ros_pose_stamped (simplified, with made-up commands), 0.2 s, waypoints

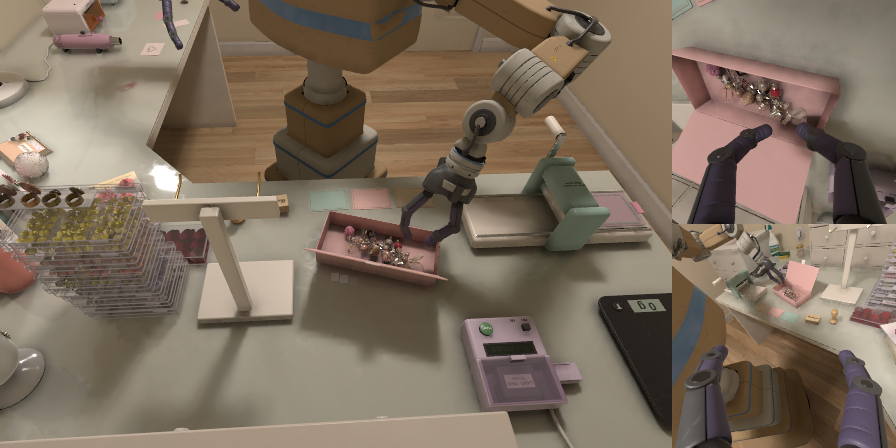R 286 -82 1042, -1 85 -53, 95 -16 -28, 126, tips 0 -74 146, 0 74 147. L 297 520 833, 44 -6 -90, -55 77 -32, 27, tips 0 22 146, 0 -21 147. Camera 725 680 1397, -47 -41 -78, -67 75 1
right_pose: {position: {x: 0.2859, y: -0.0816, z: 1.0417}, orientation: {x: -0.709, y: -0.512, z: -0.278, w: 0.398}}
right_gripper: {position: 0.1261}
right_thumb: {thumb_x: 0.0000, thumb_y: -0.0744, thumb_z: 0.1461}
right_index: {index_x: 0.0000, index_y: 0.0736, index_z: 0.1467}
left_pose: {position: {x: 0.2974, y: 0.5198, z: 0.8331}, orientation: {x: -0.324, y: 0.918, z: -0.105, w: 0.203}}
left_gripper: {position: 0.0272}
left_thumb: {thumb_x: 0.0000, thumb_y: 0.0224, thumb_z: 0.1459}
left_index: {index_x: 0.0000, index_y: -0.0214, index_z: 0.1465}

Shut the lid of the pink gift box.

right_pose: {position: {x: 0.2860, y: -0.0818, z: 1.0416}, orientation: {x: -0.708, y: -0.512, z: -0.279, w: 0.398}}
left_pose: {position: {x: 0.2975, y: 0.5220, z: 0.8613}, orientation: {x: -0.293, y: 0.930, z: -0.093, w: 0.201}}
left_gripper: {position: 0.0511}
left_thumb: {thumb_x: 0.0000, thumb_y: 0.0342, thumb_z: 0.1458}
left_index: {index_x: 0.0000, index_y: -0.0336, index_z: 0.1464}
